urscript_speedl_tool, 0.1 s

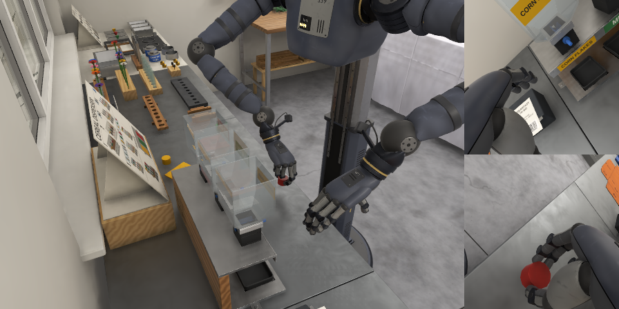R 140 763 974, -7 100 -3, 60 2 -80, 28, tips 16 24 124, 24 67 125, 6 67 125, -10 40 63, -21 40 57. L 207 576 586, 0 100 0, 96 0 27, 96, tips 15 23 117, 22 -117 118, 4 -118 118, -12 -118 115, -28 -115 95. Base. Camera 819, -3 56 83, 100 5 0

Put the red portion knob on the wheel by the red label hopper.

speedl(in_tool([-0.128, -0.015, -0.132, 0.18, -1.09, 0.20]), a=5) # right
rq_move(220) # right
set_thumb([0.000, 0.000, 0.000]) # right
set_index([0.000, 0.000, 0.000]) # right
set_middle([0.000, 0.000, 0.000]) # right
set_ring([0.000, 0.000, 0.000]) # right
set_little([0.000, 0.000, 0.000]) # right
speedl(in_tool([0.000, 0.000, 0.000, 0.00, 0.00, 0.00]), a=5) # left
rq_move(0) # left
set_thumb([0.000, 0.000, 0.000]) # left
set_index([0.000, 0.000, 0.000]) # left
set_middle([0.000, 0.000, 0.000]) # left
set_ring([0.000, 0.000, 0.000]) # left
set_little([0.000, 0.000, 0.000]) # left
set_base([0.000, 0.000, 0.00])
